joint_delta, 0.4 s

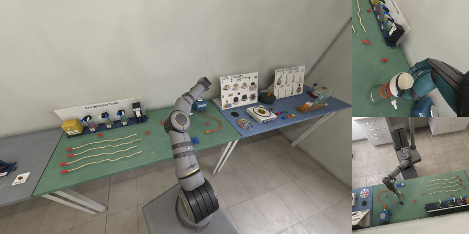R joints 6 62 -77 62 -84 -86 100, 541 -289 228, 0 0 -100, 97 25 0, 45, tips 13 9 105, 18 68 106, 3 67 105. Torso joints 545. Base. Camera 11 115 723, 63 -38 -68, -52 -86 0

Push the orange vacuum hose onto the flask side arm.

R511488495472492486522507t500498500i500504500m500504500 B500500500
